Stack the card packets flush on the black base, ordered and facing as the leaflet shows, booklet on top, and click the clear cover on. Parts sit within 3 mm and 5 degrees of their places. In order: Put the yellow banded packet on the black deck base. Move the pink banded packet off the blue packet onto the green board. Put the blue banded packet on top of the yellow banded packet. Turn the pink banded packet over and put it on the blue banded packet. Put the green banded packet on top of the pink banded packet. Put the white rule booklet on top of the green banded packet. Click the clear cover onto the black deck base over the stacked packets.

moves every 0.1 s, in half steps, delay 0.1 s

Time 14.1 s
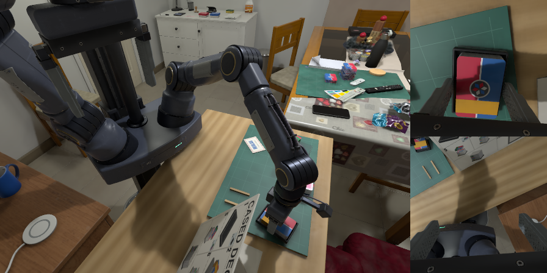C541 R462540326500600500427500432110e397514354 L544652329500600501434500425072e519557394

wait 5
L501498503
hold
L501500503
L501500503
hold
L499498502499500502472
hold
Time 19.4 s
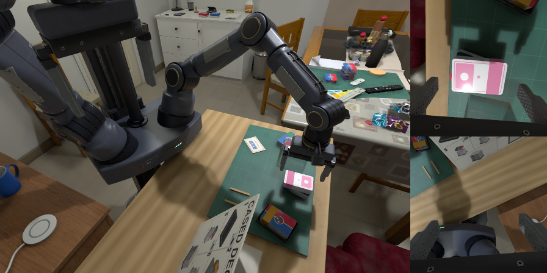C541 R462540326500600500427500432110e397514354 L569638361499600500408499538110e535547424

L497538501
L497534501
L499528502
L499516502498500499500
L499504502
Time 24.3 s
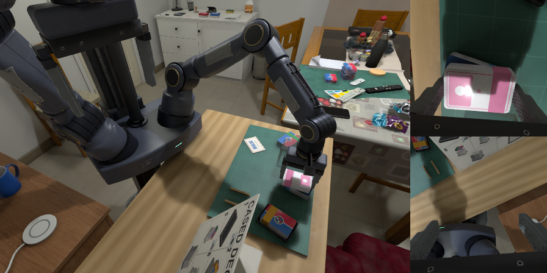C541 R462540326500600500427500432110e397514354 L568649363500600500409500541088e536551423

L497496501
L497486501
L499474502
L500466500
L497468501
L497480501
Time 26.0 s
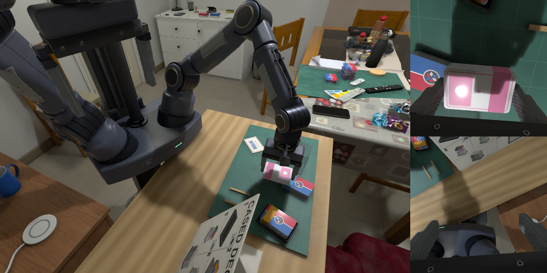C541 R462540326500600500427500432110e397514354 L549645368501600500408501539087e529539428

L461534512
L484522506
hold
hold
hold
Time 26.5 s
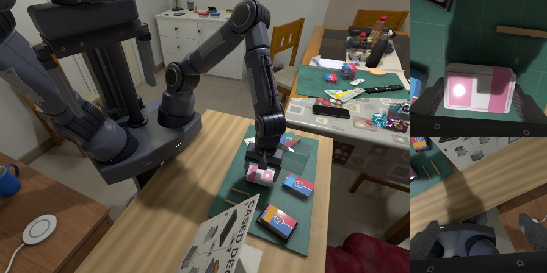C541 R462540326500600500427500432110e397514354 L539651371500600500408500539087e528538426

L500504500500498500500
L500512500
L499516502
L499514502500500500515
hold
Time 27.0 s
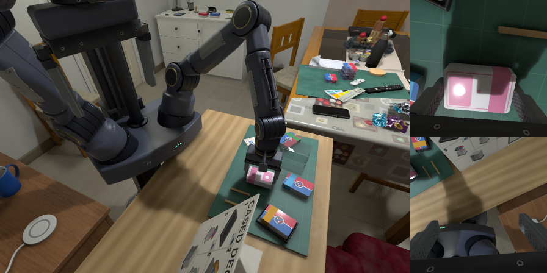C541 R462540326500600500427500432110e397514354 L540654371500600500407500538087e529539425

hold
hold
L499498502
hold
hold
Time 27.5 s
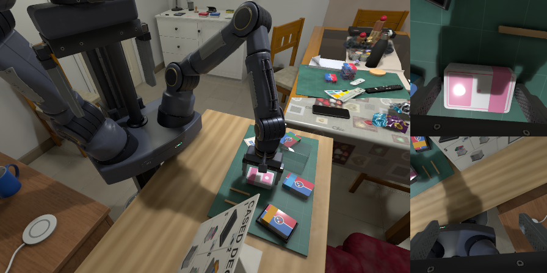C541 R462540326500600500427500432110e397514354 L540655371500600500407500538102e529540425

hold
L499482502500500500508
L503460499
L518438495500506500500
L542428487500512500500
L573438477500520500500
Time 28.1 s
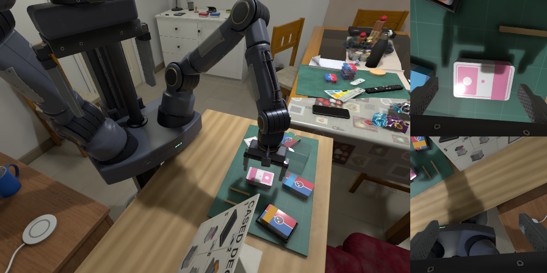C541 R462540326500600500427500432110e397514354 L542646370500600500409500541110e528537428

L597458471500526500500
L608482469500530500500
L600502469500528500500
L572520479500520500500
L537528488498512499500
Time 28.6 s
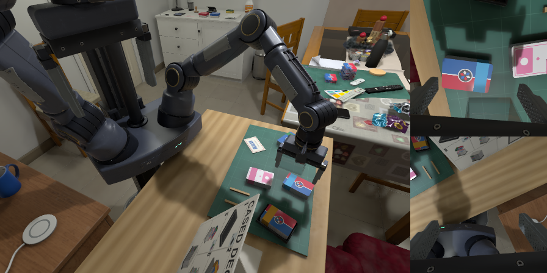C541 R462540326500600500427500432110e397514354 L567639362499600500420499560110e534545426

L512518496
L503506499
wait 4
L497498501
hold
hold
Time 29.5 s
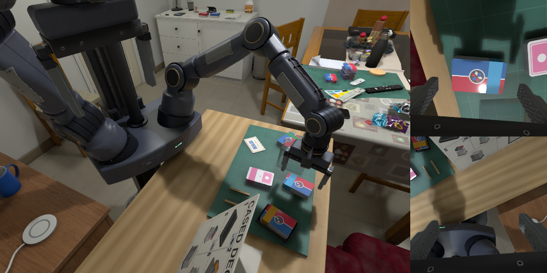C541 R462540326500600500427500432110e397514354 L570643361500600500422500563110e537550424

L497516501
L498536499
L497544501
L499538502500498500500
L499532502
L499528502
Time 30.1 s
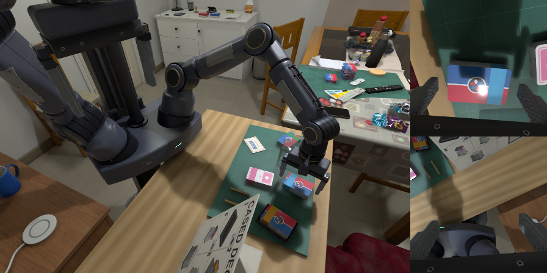C541 R462540326500600500427500432110e397514354 L570651361500600500422500562110e538554422

L497516501
hold
L499498502
L499498502500500500464
hold
hold
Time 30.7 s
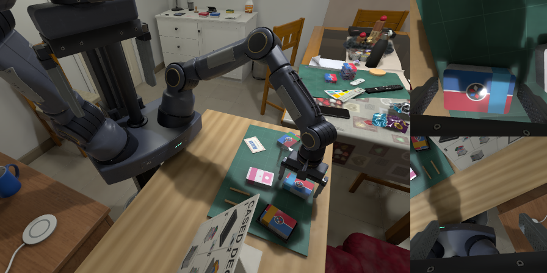C541 R462540326500600500427500432110e397514354 L570655361500600500422500562110e539556421

hold
hold
hold
L499496502
L499486502
L499474502
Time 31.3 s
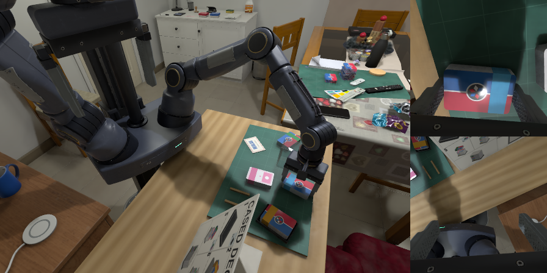C541 R462540326500600500427500432110e397514354 L570655361500600500422500562088e539556421

L498468499
L498468499
L497478501
hold
hold
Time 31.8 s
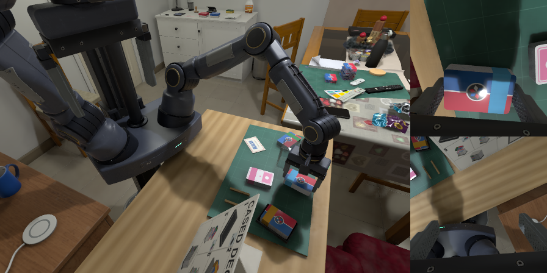C541 R462540326500600500427500432110e397514354 L570649361500600500422500562087e538553423

hold
L489492488
L476484472500502500500
L455476448
L441470429501504498500
L431468416
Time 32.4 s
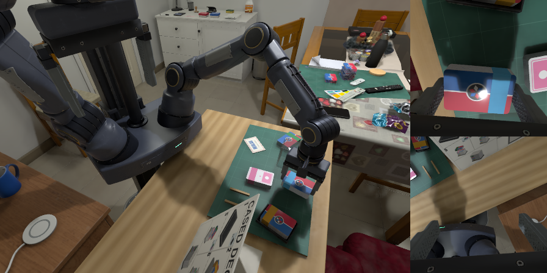C541 R462540326500600500427500432110e397514354 L565646355499600500422499563087e536552419

L425472411500504500500
L427484415500504500500e471522442
L431496420499504502500e472530441
L453512444498504499500
L474520471498502499500
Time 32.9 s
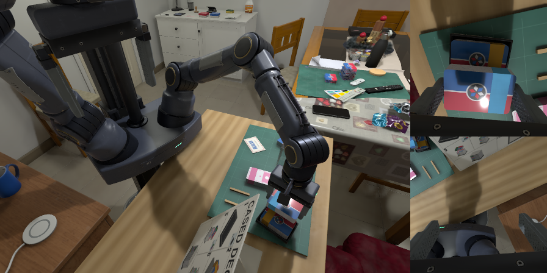C541 R462540325500600500427500432110e397514354 L546641331500600501425499566087e526557402

L491516489
hold
hold
L498498503
hold
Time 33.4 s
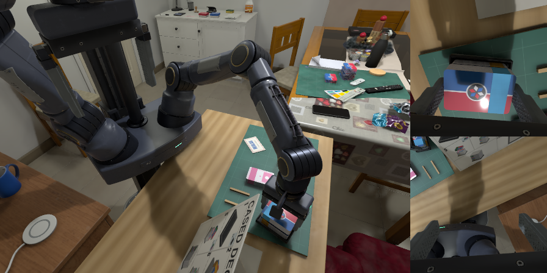C541 R462540326500600500427500432110e397514355 L544644329500600500425500566087e526558400

L499504504
L501510506499500502500
L501514506
L501512503500500500515
L499508502
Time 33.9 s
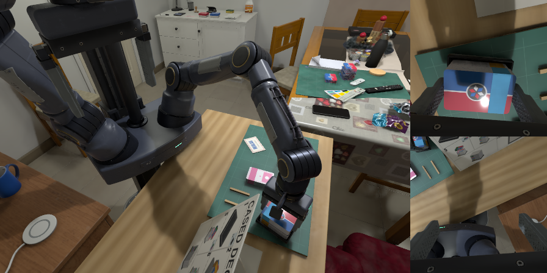C541 R462540326500600500427500432110e397514354 L544647329499600500425500566087e526559400

hold
hold
hold
hold
hold
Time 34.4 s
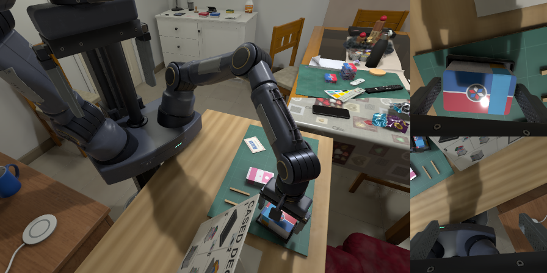C541 R462540326500600500427500432110e397514354 L544648329500600500425500566102e526560400

hold
hold
hold
L501498503
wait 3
L499482502500500500508
L499462504
L497442522500496500500
L494436544500490500500
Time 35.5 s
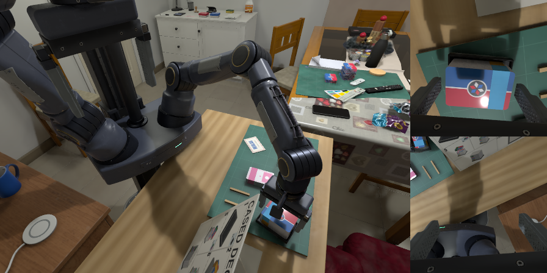C541 R462540325500600500427500432110e397514354 L545643330500600500425500566103e526555402

L490448575500482500500
L487466602500476500500
L485488620502472501500
L485502623502472501500
L485520613502474501500
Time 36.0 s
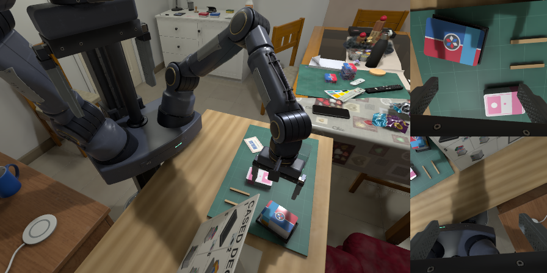C541 R462540326500600500427500432110e397514354 L542634349500600500415500553110e526540418

L488532598500478500500
L490538568500484500500
L495534535
L497522512502498501500
hold
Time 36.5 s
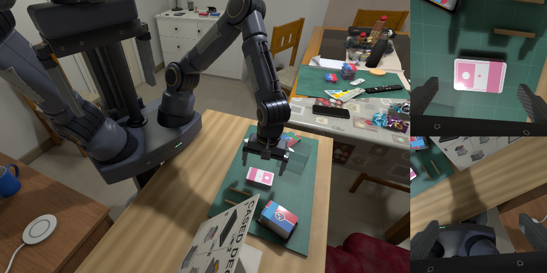C541 R462540326500600500427500432110e397514354 L540641370500600500408500538110e525533430

hold
L499498502
L499502502
L499518502
L497534501
L498540499
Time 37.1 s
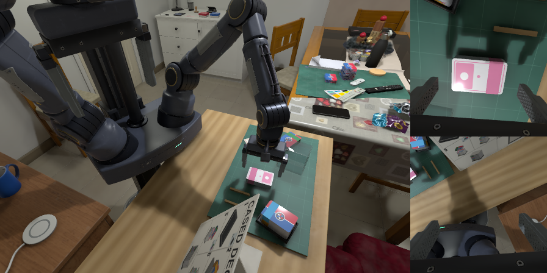C541 R462540326500600500427500432110e397514354 L539644371500600500407499538110e526535429

L498538499
L499532502
L498528503
L499516502
L499506502
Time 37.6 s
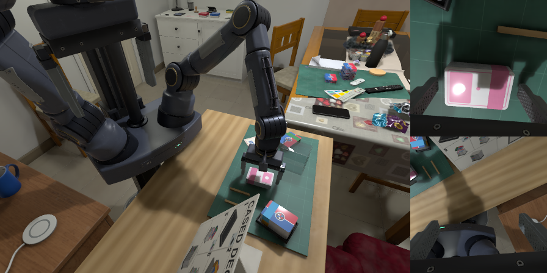C541 R462540326500600500427500432110e397514354 L539654371500600501407499538110e529540424

hold
L499498502498500499464
hold
L497498501500500500500
hold
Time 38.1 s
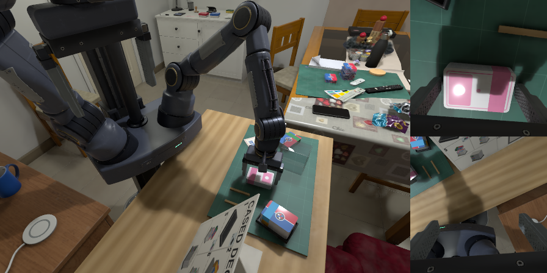C541 R462540326500600500427500432110e397514354 L539654371500600500407500538095e528539424

hold
hold
L500498500
L500488500
L499476502
L499466502
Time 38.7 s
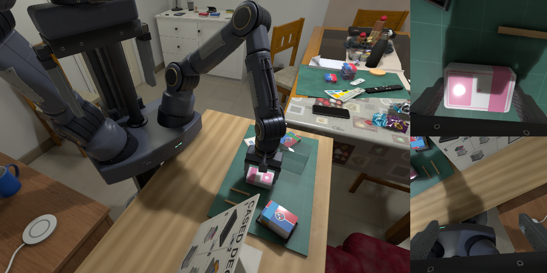C541 R462540326500600500427500432110e397514354 L539653370500600500407500538087e528539424

L499468502
L500478500
hold
hold
hold
R501506506508500491474 L488490499493502507500
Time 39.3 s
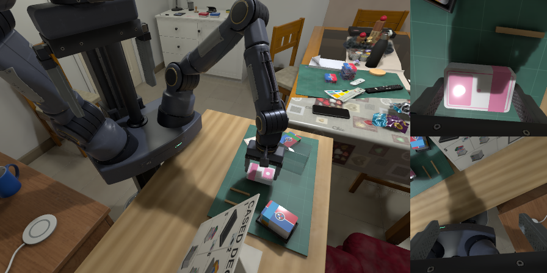C541 R462540326500600500427500432110e397514354 L539648370500600500407500538087e527536427

R507514512518500481500 L476480496484506516500
R511524519531500465500 L458466494471512529500
R517532526540500455500 L443456491462516539500e539514589
R520542528547500447500 L436448488454516544500
R523548530551500445500 L432442486448516545500
